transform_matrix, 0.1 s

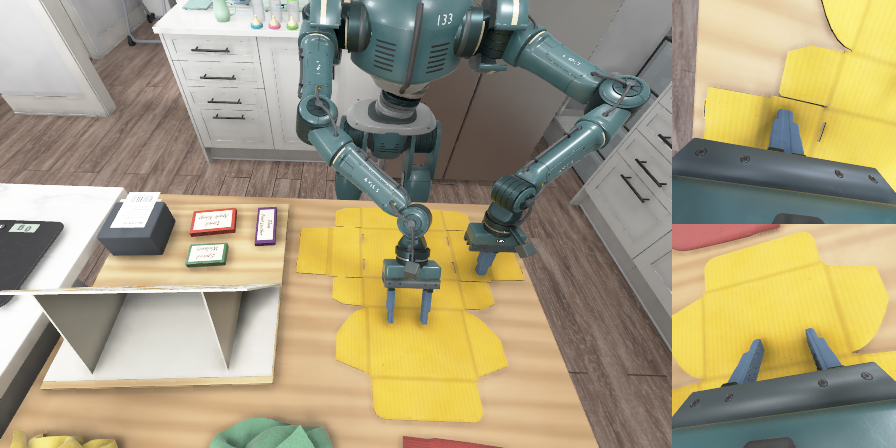R 666 12 19, 63 3 -78, 5 -100 0, 60. L 531 197 17, 23 1 -97, 5 -100 0, 0. Base. Camera 954 -128 660, -64 -4 -77, -7 100 2
right matrix: 0.778 0.047 0.627 0.666 0.037 -0.999 0.029 0.012 0.627 0.001 -0.779 0.019; gripper: 0.060
left matrix: 0.971 0.049 0.232 0.531 0.047 -0.999 0.014 0.197 0.232 -0.002 -0.973 0.017; gripper: 0.000
base: 0.000 0.000 0.000

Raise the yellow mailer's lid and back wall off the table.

right matrix: 0.788 0.049 0.613 0.653 0.044 -0.999 0.024 0.007 0.614 0.008 -0.790 0.013
left matrix: 0.975 0.049 0.216 0.517 0.047 -0.999 0.012 0.193 0.216 -0.001 -0.976 0.010
